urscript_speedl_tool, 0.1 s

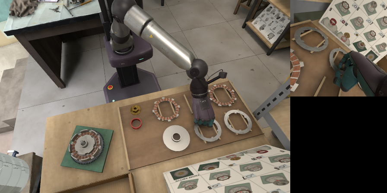R 203 676 301, 0 100 0, 28 0 -96, 3, tips 18 33 106, 19 58 108, 6 44 67, -10 41 60, -21 40 54. Camera 689, -5 84 54, 100 6 0

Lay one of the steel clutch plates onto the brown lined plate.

speedl(in_tool([-0.011, 0.002, -0.169, 0.00, 0.00, 0.00]), a=5)
rq_move(255)
set_thumb([-0.011, 0.011, 0.002])
set_index([-0.005, -0.013, 0.003])
set_middle([0.000, 0.000, 0.000])
set_ring([0.000, 0.000, 0.000])
set_little([0.000, 0.000, 0.000])
